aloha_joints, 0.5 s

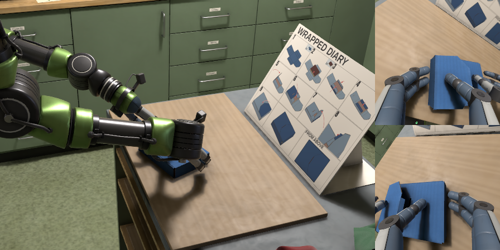R joints 2 3 73 64 -84 35, 527 -75 52, 45 45 -77, 49 -84 -21, 42, tips 0 -30 145, 12 29 147, -12 29 146. L joints -26 -19 95 58 -15 78, 462 53 63, 66 -2 -75, 33 -89 31, 30, tips 0 24 146, 12 -23 146, -12 -23 146. Torso joints 817. Base. Camera 214 -1104 799, 24 82 -52, 96 -26 3
[-0.448, -0.336, 1.651, 1.009, -0.261, 1.370, 0.24, 0.000, 0.024, 0.146, 0.012, -0.023, 0.146, -0.012, -0.023, 0.146, 0.042, 0.053, 1.281, 1.109, -1.475, 0.609, 0.33, 0.000, -0.030, 0.145, 0.012, 0.029, 0.147, -0.012, 0.029, 0.146, 0.817, 0.000, 0.000, 0.000]

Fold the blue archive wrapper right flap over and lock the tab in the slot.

[-0.472, -0.318, 1.627, 0.867, -0.237, 1.512, 0.24, 0.000, 0.025, 0.145, 0.012, -0.023, 0.146, -0.012, -0.022, 0.146, 0.041, 0.053, 1.276, 1.100, -1.473, 0.606, 0.32, 0.000, -0.028, 0.145, 0.012, 0.028, 0.146, -0.012, 0.029, 0.147, 0.817, 0.000, 0.000, 0.000]
